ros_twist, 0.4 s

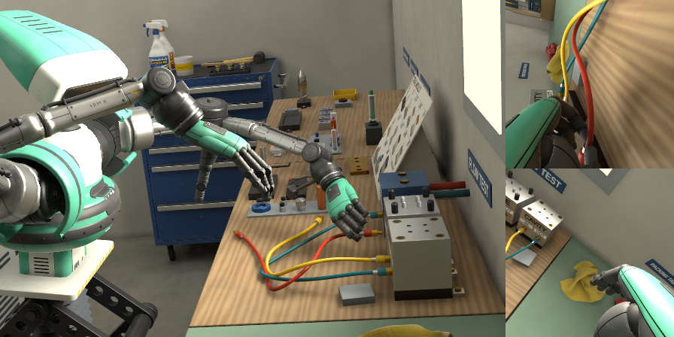R 437 -263 1143, 0 0 -100, 100 0 0, 96, tips 15 -12 123, 21 106 124, 4 106 125, -13 107 122, -28 104 102. L 653 117 893, 60 -7 -80, 12 99 0, 0, tips 18 -36 106, 19 -55 108, 7 -45 63, -10 -43 55, -22 -42 50. Base. Camera 646 -1456 1537, -14 95 -28, 99 11 -10

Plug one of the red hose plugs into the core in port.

right_twist: {linear: {x: 0.000, y: 0.000, z: 0.000}, angular: {x: 0.00, y: 0.00, z: 0.00}}
right_gripper: {position: 0.096}
right_thumb: {thumb_x: 0.000, thumb_y: 0.000, thumb_z: 0.000}
right_index: {index_x: 0.000, index_y: 0.000, index_z: 0.000}
right_middle: {middle_x: 0.000, middle_y: 0.000, middle_z: 0.000}
right_ring: {ring_x: 0.000, ring_y: 0.000, ring_z: 0.000}
right_little: {little_x: 0.000, little_y: 0.000, little_z: 0.000}
left_twist: {linear: {x: 0.010, y: -0.003, z: -0.001}, angular: {x: 0.00, y: 0.00, z: 0.00}}
left_gripper: {position: 0.000}
left_thumb: {thumb_x: 0.000, thumb_y: 0.000, thumb_z: 0.000}
left_index: {index_x: 0.000, index_y: 0.000, index_z: 0.000}
left_middle: {middle_x: 0.000, middle_y: 0.000, middle_z: 0.000}
left_ring: {ring_x: 0.000, ring_y: 0.000, ring_z: 0.000}
left_little: {little_x: 0.000, little_y: 0.000, little_z: 0.000}
cmd_vel: {linear: {x: 0.000, y: 0.000}, angular: {z: 0.000}}
